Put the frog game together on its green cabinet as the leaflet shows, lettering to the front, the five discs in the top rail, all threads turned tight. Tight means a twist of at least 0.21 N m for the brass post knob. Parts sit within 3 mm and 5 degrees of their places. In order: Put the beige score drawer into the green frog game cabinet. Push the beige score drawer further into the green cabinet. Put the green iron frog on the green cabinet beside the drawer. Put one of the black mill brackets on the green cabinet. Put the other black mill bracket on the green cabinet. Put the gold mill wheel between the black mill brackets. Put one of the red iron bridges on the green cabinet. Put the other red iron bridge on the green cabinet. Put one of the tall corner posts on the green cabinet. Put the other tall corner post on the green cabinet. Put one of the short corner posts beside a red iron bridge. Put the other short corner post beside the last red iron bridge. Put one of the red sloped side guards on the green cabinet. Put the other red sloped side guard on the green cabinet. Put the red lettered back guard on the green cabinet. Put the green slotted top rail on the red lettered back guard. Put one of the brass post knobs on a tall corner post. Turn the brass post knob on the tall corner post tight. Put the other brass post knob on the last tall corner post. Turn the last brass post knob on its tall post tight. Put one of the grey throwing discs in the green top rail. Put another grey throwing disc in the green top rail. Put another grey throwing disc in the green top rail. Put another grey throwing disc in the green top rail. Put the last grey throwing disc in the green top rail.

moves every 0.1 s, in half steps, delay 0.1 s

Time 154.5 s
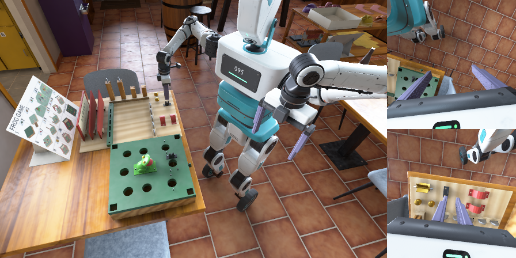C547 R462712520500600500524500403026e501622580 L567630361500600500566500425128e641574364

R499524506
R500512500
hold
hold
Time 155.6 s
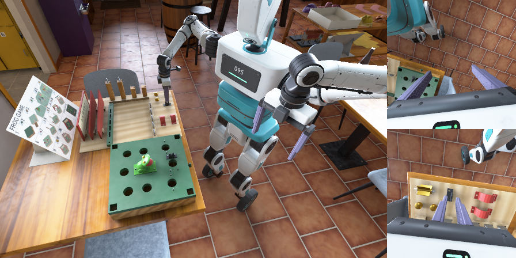C547 R461716521500600500524500403026e500622580 L567630361500600500566500425128e641573364

R498524499500502500500
R498534499e487504495
R500538500
R500530500
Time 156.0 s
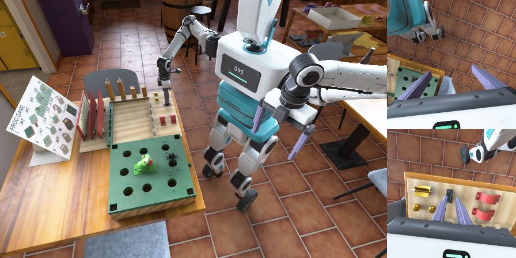C547 R461722521500600500523500403026e496622578 L567630361500600500566500425128e641573364

R500520500
R500510500
hold
hold
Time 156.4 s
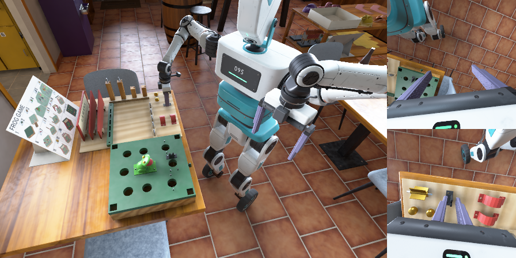C547 R461726521500600500523500403026e494622578 L567630361500600500566500425128e641573364

R500498500500500500474
hold
R500500500
hold
hold
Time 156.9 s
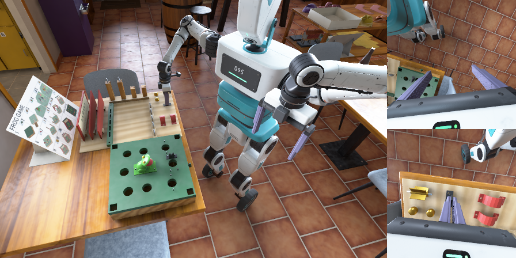C547 R461726521500600500523500403005e495622578 L567630361500600500566500425128e641573364

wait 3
R500488500
R500470496500502500500
R502452485500512500500
R504442472500522500500
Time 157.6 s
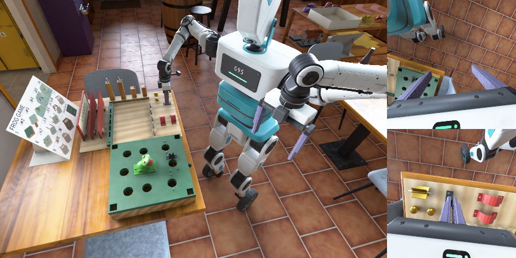C547 R461721521500600500521500402005e497622579 L567630361500600500566500425128e641573364

R507446460500530500500
R507456456500534500500
R508466454498536499500
R506472453498536499500
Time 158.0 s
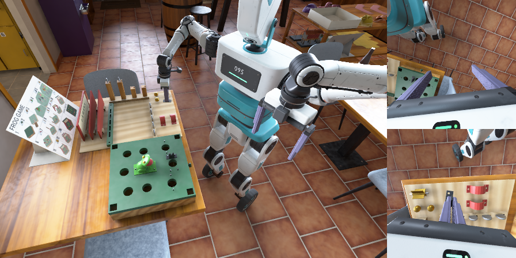C547 R462710512499600500497500400005e493622577 L567630361500600500566500425128e641573364

R507476451500536500500
R507480451500536500500
R509480452500538500500
R507480451498538499500
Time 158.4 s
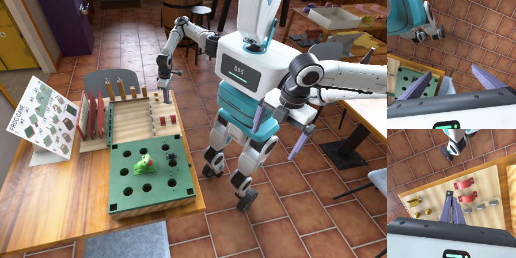C547 R464705501500600500470500405005e483622571 L567630361500600500566500425128e641573364

R507480451498536499500
R508482449500536500500
R509482445500536500500
R509480445498536499500
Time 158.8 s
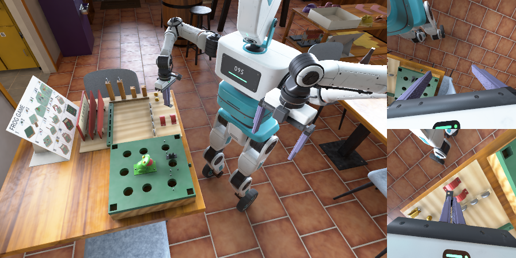C547 R466701490500600500444500417005e472620562 L567630361500600500566500425128e641573364

R509480445498538499500
R510482443500538500500
R510482443500536500500e459482439 Le502500501
R509480441500536500500
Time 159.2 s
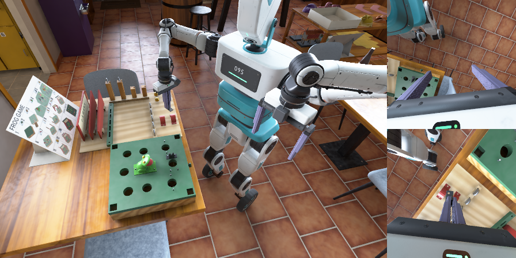C547 R468697477500600500423500436005e463617549 L567630361500600500566500425128e641573364

R509480441498536499500
R510482439498536499500
R510484439500538500500
R510482439500538500500
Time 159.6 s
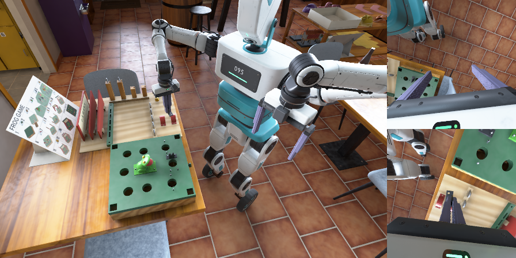C547 R470692464500600500408501460005e455614534 L567630361500600500566500425128e641573364

R510482439499536502500
R511482437497536501500e487478435
R511484437498536499500e491478432
R510484439500536500500e492488433
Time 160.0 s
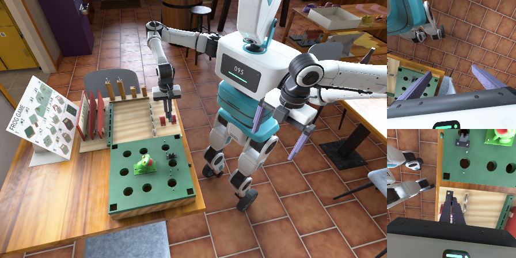C547 R472689450500600500401500488005e452609519 L567630361500600500566500425128e641573364

R510486439500536500500e495492437
R510488439498536499500e499492437
R511488442497536501500e503490439
R510490443499536502500
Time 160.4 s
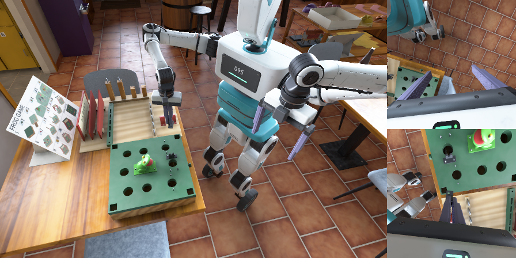C547 R474686436501600500401501516005e451607505 L567630361500600500566500425128e641573364

R508492442500536500500
R510494443500536500500
R509496445499536502500
R509498445497536501500
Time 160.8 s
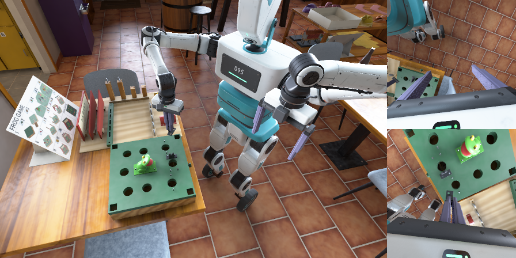C547 R476684423500600501410500543005e453606492 L567630361500600500566500425128e641573364

R509500448498536499500
R508502449500536500500
R508504449500536500500
R508506449499536502500
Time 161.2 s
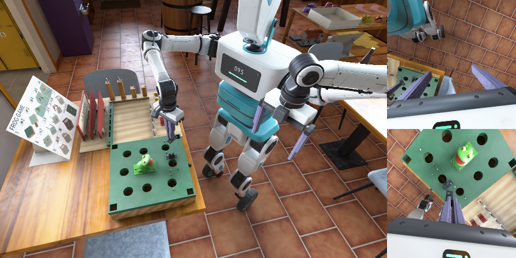C547 R478684411500600501425500567005e456607481 L567630361500600500566500425128e641573364

R507508451497536501500
R508512454498536499500
R508516454500536500500
R506522453499536502500
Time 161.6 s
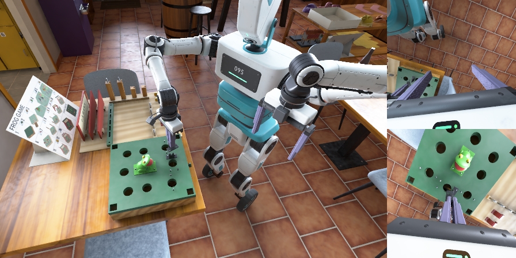C547 R480687401501600500447500585005e461609471 L567630361500600500566500425128e641573364

R506530453499536502500
R508538458500532500500
R507548467500524500500
R504550477497516501500
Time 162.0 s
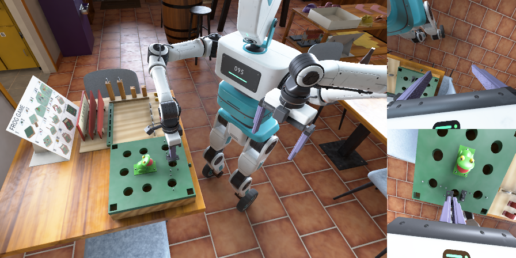C547 R482694391500600501470499596005e466614462 L567630361500600500566500425128e641573364

R502538489497508501500
R499524497
R500512500500500500500
R500506500
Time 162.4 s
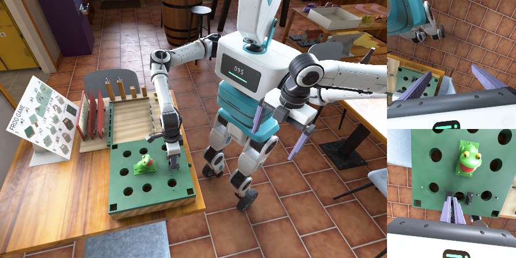C547 R482702389500600500476500597005e467617460 L567630361500600500566500425128e641573364

hold
hold
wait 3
R500504500
R502508501
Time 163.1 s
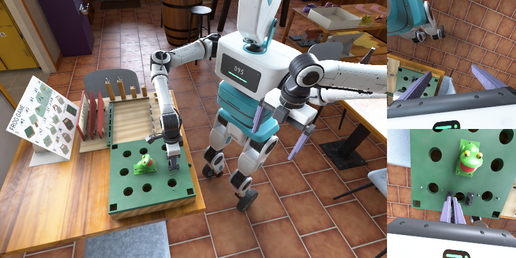C547 R482702389500600500476500597005e467618460 L567630361500600500566500425128e641573364

R502510501
R500508500
R500506500
R500508500
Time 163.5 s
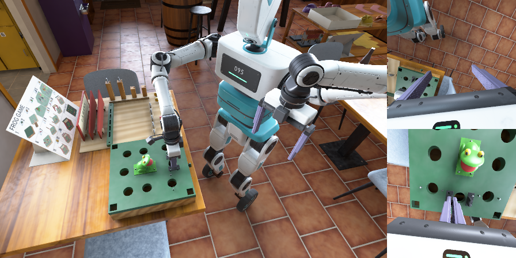C547 R482704389500600500476500597005e467619460 L567630361500600500566500425128e641573364

R500510500
R500512500
R500514500
R500512500
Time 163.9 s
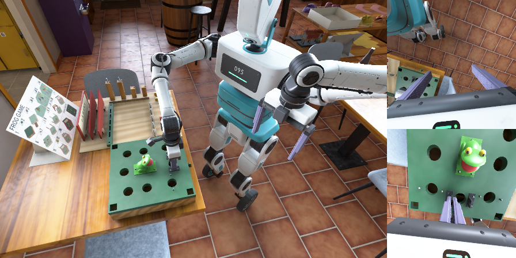C547 R482707389500600500476500597005e467620460 L567630361500600500566500425128e641573364

R500506500
hold
hold
R500504500501502498515
hold
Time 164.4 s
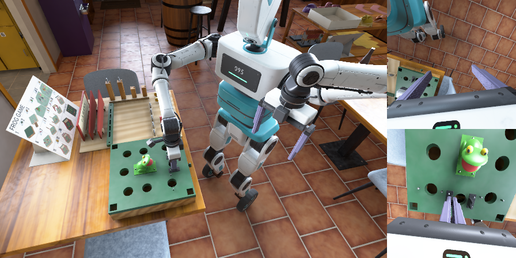C547 R482708389500600500476500597005e467621460 L567630361500600500566500425128e641573364

R500504500500500500500
hold
R500500500
hold
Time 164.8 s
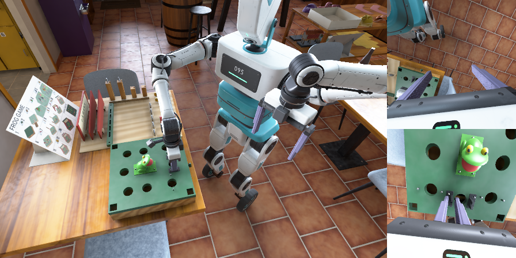C547 R482708389500600500476500597020e467621460 L567630361500600500566500425128e641573364

hold
hold
R500486500
R499470502e498476503 Le502500501
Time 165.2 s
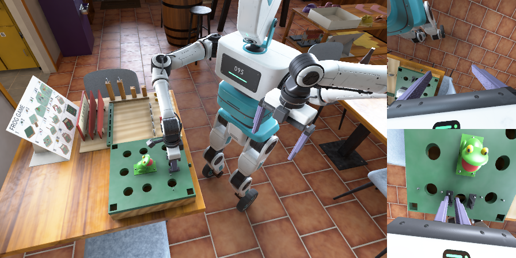C547 R482707389500600500476500597020e467620460 L567630361500600500566500425128e641573364

R498452511
R496442523500500500508
R491448555
R486464584500500500516
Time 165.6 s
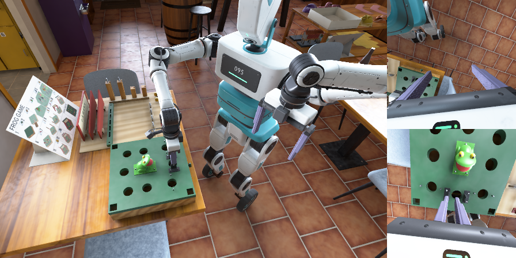C547 R481696395500600500476500597020e463612467 L567630361500600500566500425128e641573364

R484478599
R483488606503500499520
R483496606
R483500606503500499508
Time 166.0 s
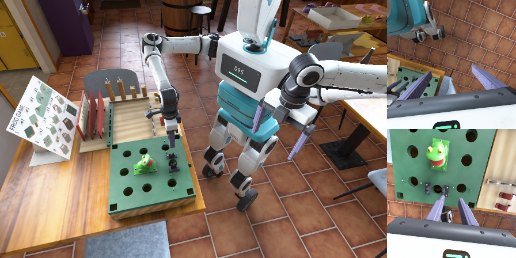C547 R478692418500600500476500597044e454608487 L567630361500600500566500425128e641573364

R482502607
R483506608501500498508
R483508606e497498605
R483508606503500499507e505500607
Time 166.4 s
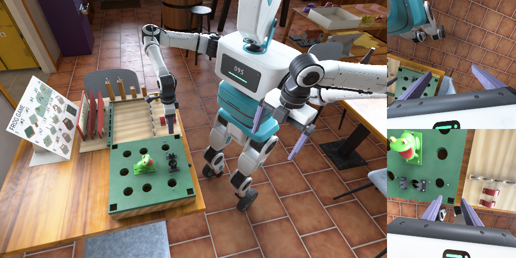C547 R474693442500600499476501597060e451608512 L567630361500600500566500425128e641573364

R483508606
R483510606502502501508
R481512605
R483514606503500499507
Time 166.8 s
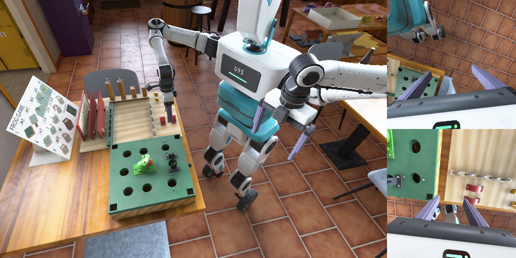C547 R470696465500600499477501597075e457612538 L567630361500600500566500425128e641573364

R483514606
R482514603502500501505
R484514604
R483514606502502501504
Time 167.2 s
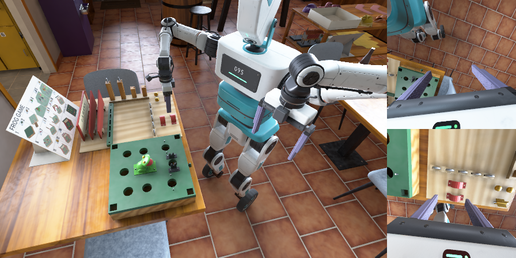C547 R467699489500600499477501597087e473620563 L567630361500600500566500425128e641573364

R481516605
R483516606e608536569
R483516606e607532555
R482518603e597522540
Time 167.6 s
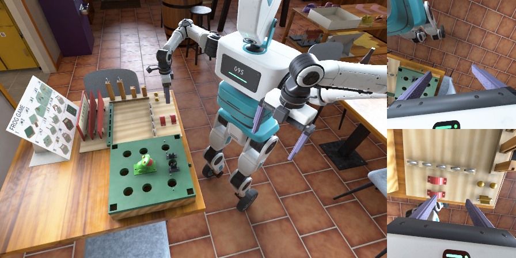C547 R463702512500600499478501597091e498628579 L567630361500600500566500425128e641573364

R482520603e587510530
R482524603502498501503e578504522
R483528601e566506513
R485534593e549502507
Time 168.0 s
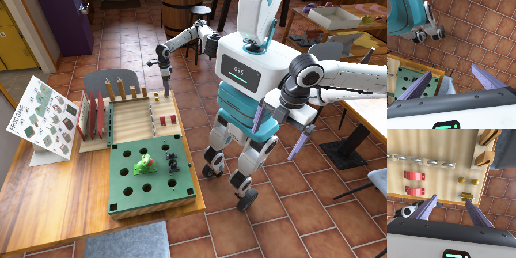C547 R459708535500600500477500597091e516630584 L567630361500600500566500425128e641573364

R489542570e529502503
R492546546e512506500
R494538522
R499526506
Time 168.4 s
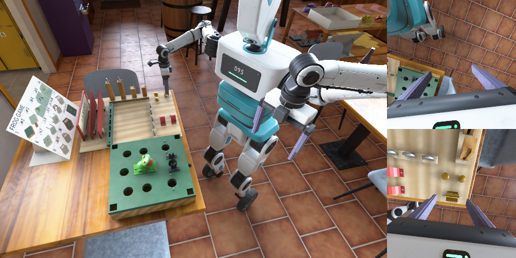C547 R457717546500600500477500597094e520630584 L567630361500600500566500425128e641573364

R501512498
hold
hold
hold
hold
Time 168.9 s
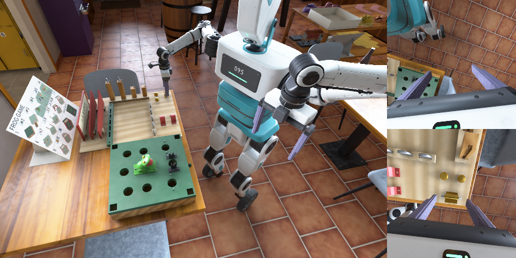C547 R458718546500600500477500597094e519630584 L567630361500600500566500425128e641573364

R502512501
R502524501
R500532500500498500500
R500536500
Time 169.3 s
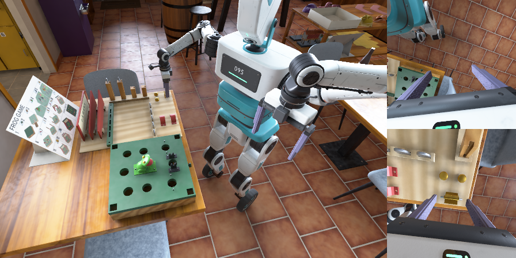C547 R458723546500600500476500597094e518630584 L567630361500600500566500425128e641573364

R500530500e490508497
R500520500e497510498
hold
R500502500
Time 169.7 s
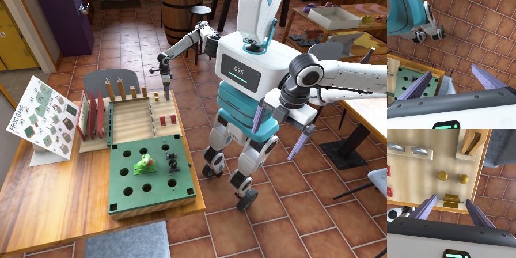C547 R458728546500600500476500597094e517632584 L567630361500600500566500425128e641573364

R500500500500500500460
R500500500500500500460
R500500500500500500460
hold
R500500500500500500460
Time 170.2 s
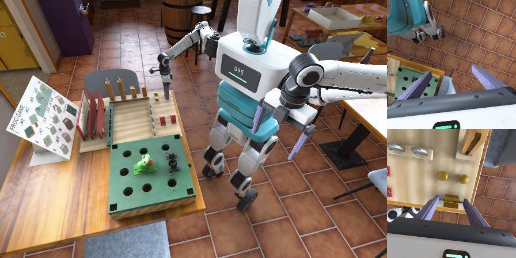C547 R458728546500600500476500597075e517632584 L567630361500600500566500425128e641573364

R500500500500500500490
R500500500500500500490
R500500500500500500490
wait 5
R501486498
R501470494
R503450474
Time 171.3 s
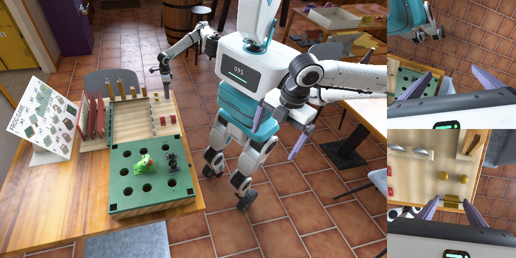C547 R458725546499600500476500597075e517631584 L567630361500600500566500425128e641573364

R507436451e494498499
R513442426e475502495
R514454409e450498490
R513466401e431496483
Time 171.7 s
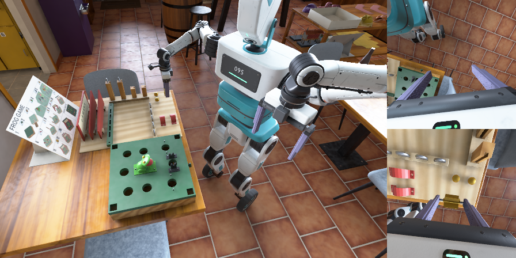C547 R460712531499600501476499597075e512630583 L567630361500600500566500425128e641573364

R515474398e421496477
R516476396e411490469
R516476396e401480456
R515476398e394466443
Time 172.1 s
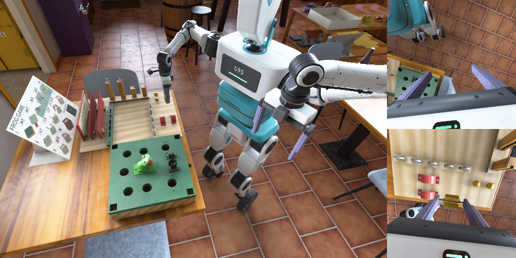C547 R463707508499600501476499597075e491627576 L567630361500600500566500425128e641573364

R515476398e396458433
R516476396e401460420
R516476396498500499500e408460407
R516476396e418462397
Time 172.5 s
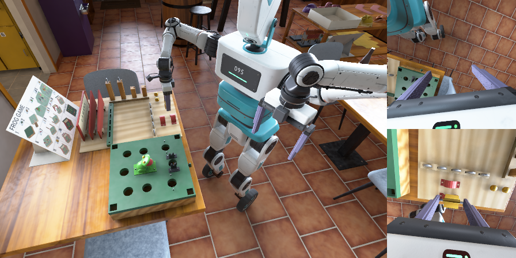C547 R467702485500600501476499597075e468618557 L567630361500600500566500425128e641573364

R514474395
R514474395
R515476398
R517478399
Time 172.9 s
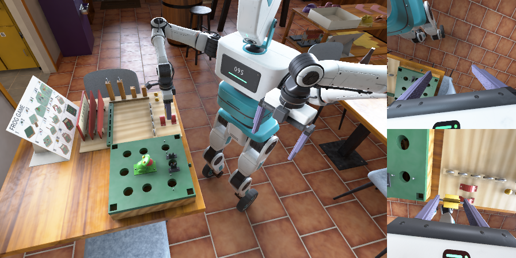C547 R470696461500600501476499597075e455610532 L567630361500600500566500425128e641573364

R516480396
R515482393
R516484396e496482396
R516486396e505484396
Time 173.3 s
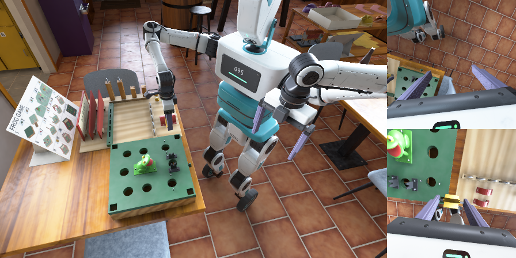C547 R474692438500600501476499597075e452606507 L567630361500600500566500425128e641573364

R515488393e510492402
R516494396e518502402
R516498396e524508403
R515506398e530510409
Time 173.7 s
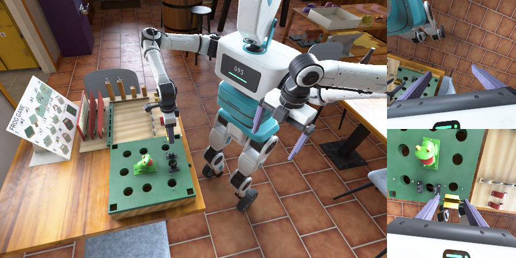C547 R477691414500600501476499597075e455606484 L567630361500600500566500425128e641573364

R515516402
R512528424
R508536447
R502532473
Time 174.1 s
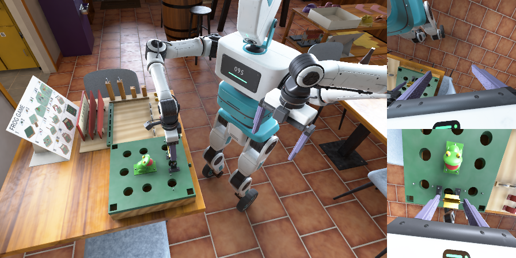C547 R480696397500600501476499597075e462611467 L567630361500600500566500425128e641573364

R497522494
R497512501
R499506502
hold
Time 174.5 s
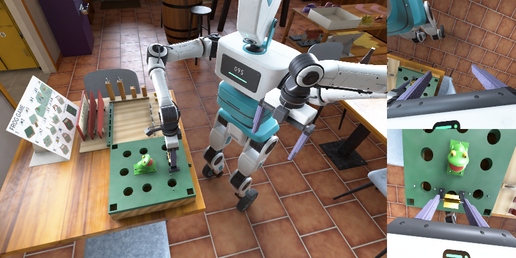C547 R480700396500600500476500597075e463613466 L567630361500600500566500425128e641573364

hold
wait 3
R500504500
R500510500
R500510500
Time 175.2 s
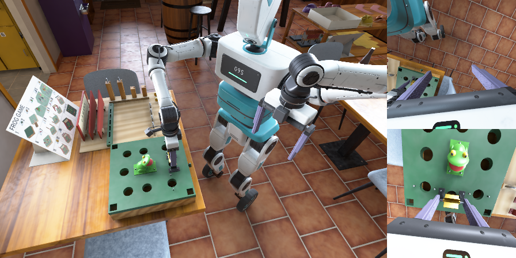C547 R480701396500600500476500597075e463614466 L567630361500600500566500425128e641573364

R500508500
R500508500
R500508500
R500510500
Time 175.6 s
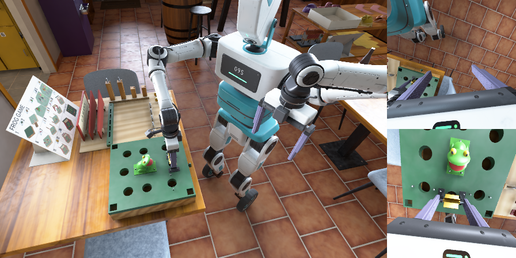C547 R480703396500600500476500597075e463615466 L567630361500600500566500425128e641573364

R500514500
R500514500
R500510500
R500504500
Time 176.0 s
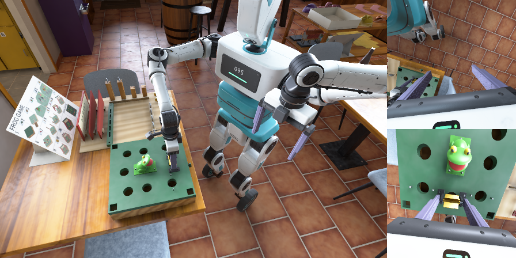C547 R480706396500600500476500597075e463617466 L567630361500600500566500425128e641573364

hold
hold
R500502500500500500515
hold
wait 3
